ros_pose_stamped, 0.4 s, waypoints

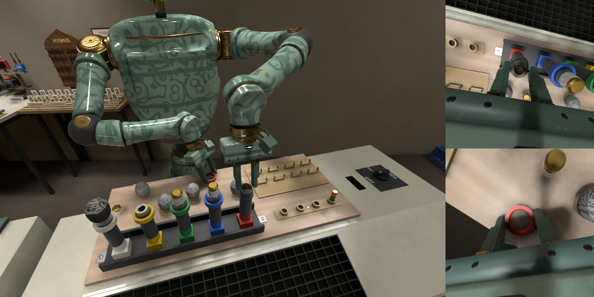R 350 79 12, 26 26 -93, 71 -71 0, 45. L 567 145 164, 22 -1 -98, -1 -100 1, 31. Base. Camera 902 18 523, -80 17 -58, 23 97 -4
right_pose: {position: {x: 0.3505, y: 0.0792, z: 0.0117}, orientation: {x: -0.908, y: -0.375, z: -0.173, w: 0.070}}
right_gripper: {position: 0.0455}
left_pose: {position: {x: 0.5668, y: 0.1448, z: 0.1640}, orientation: {x: 0.994, y: -0.002, z: 0.109, w: 0.007}}
left_gripper: {position: 0.0305}
base: {forward: 0.0000, left: 0.0000, turn_left: 0.000}

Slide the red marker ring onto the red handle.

right_pose: {position: {x: 0.3509, y: 0.0793, z: 0.0252}, orientation: {x: -0.908, y: -0.375, z: -0.174, w: 0.070}}
right_gripper: {position: 0.0355}
left_pose: {position: {x: 0.5668, y: 0.1480, z: 0.1774}, orientation: {x: 0.994, y: -0.002, z: 0.109, w: 0.007}}
